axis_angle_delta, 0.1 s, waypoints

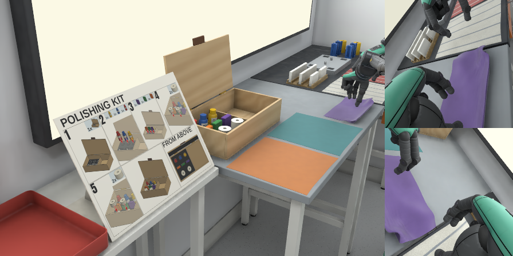R 461 -147 896, 5 1 -100, 86 51 5, 46, tips 15 16 124, 24 78 126, 7 78 126, -10 40 66, -21 39 60. L 446 47 865, 7 -7 -99, -56 82 -10, 46, tips 14 -17 124, 24 -77 125, 7 -77 125, -10 -40 66, -21 -39 59. Base. Camera 86 1621 1439, 52 -75 -42, -82 -57 0

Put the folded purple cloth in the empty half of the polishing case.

right position: 0.8 -0.7 0.3; rotation: -0.23 0.54 0.81 3.7; gripper: 4.6; thumb: 0.0 0.0 0.0; index: 0.0 0.0 0.0; middle: 0.0 0.0 0.0; ring: 0.0 0.0 0.0; little: 0.0 0.0 0.0
left position: 0.8 -1.2 -0.3; rotation: 0.19 0.19 -0.96 8.8; gripper: 4.6; thumb: 0.0 0.0 0.0; index: 0.0 0.0 0.0; middle: 0.0 0.0 0.0; ring: 0.0 0.0 -0.1; little: 0.0 0.0 0.0
base: 0.0 0.0 0.0
